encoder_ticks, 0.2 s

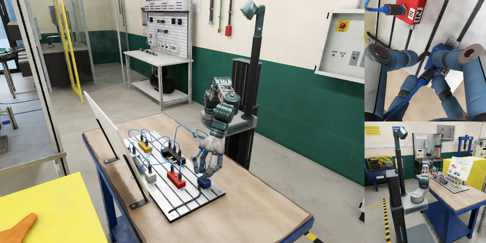R joints -38 -24 48 56 33 51 -127, 579 554 87, 46 13 -88, -84 39 -38, 34, tips 0 -27 158, 26 0 157, 0 27 158, -27 0 158. Torso joints 537. Base. Camera 1053 1200 706, -45 -78 -43, -87 50 -1
1619,1773,2594,2684,2418,2624,606,34,0,-27,158,26,0,157,0,27,158,-27,0,158,537,0,0,2048

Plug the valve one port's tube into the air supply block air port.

1669,1712,2549,2774,2372,2556,648,34,0,-27,157,26,0,157,0,27,157,-27,0,158,537,0,0,2048
